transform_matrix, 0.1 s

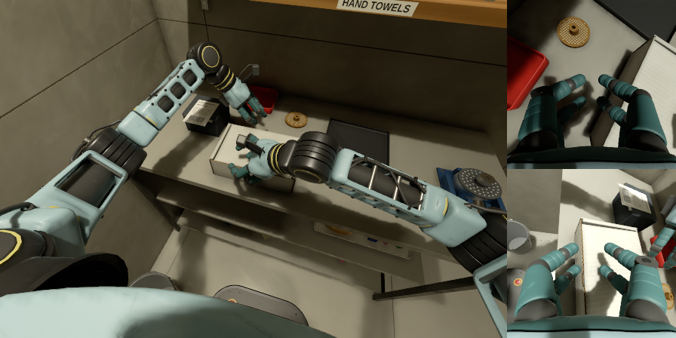R 426 137 99, 32 69 -65, 93 -8 37, 34, tips 19 -25 131, 19 25 131, -19 20 130, -19 -25 131. L 623 149 82, 19 -57 -80, -87 -48 13, 16, tips 19 17 129, 19 -16 129, -19 -16 129, -19 16 129. Base. Head 16 54. Camera 125 21 504, 56 16 -81, 27 -96 0
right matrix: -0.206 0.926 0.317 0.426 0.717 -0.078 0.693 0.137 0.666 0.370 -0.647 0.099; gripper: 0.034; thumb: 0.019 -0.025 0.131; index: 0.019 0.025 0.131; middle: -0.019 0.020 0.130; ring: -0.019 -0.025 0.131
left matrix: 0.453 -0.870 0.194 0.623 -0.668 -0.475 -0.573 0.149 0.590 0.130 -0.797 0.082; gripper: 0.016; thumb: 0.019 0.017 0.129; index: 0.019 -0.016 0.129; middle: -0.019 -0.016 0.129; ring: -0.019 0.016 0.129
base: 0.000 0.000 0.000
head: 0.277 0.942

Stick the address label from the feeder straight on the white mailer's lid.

right matrix: -0.148 0.941 0.304 0.443 0.692 -0.121 0.711 0.122 0.706 0.315 -0.634 0.119; index: 0.019 0.025 0.132; middle: -0.019 0.024 0.131
left matrix: 0.365 -0.885 0.289 0.611 -0.736 -0.465 -0.492 0.168 0.570 -0.033 -0.821 0.100; gripper: 0.006; thumb: 0.019 0.015 0.130; index: 0.019 -0.013 0.128; middle: -0.019 -0.013 0.128; ring: -0.019 0.013 0.128
